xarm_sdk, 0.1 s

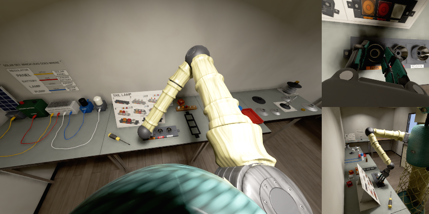R 575 -124 49, 44 -24 -86, -48 -88 0, 44. Base. Head -22 46. Camera 125 -31 807, 64 -26 -72, -37 -93 0
arm.set_servo_cartesian([575.0, -124.5, 49.0, -179.8, -30.5, -29.0])
arm.set_gripper_position(335)
base.move(0.0, 0.0, 0.0)
head.move(-22.0, 46.1)

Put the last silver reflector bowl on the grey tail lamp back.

arm.set_servo_cartesian([575.2, -124.8, 45.8, -179.8, -30.5, -29.0])
arm.set_gripper_position(317)
head.move(-21.9, 46.1)
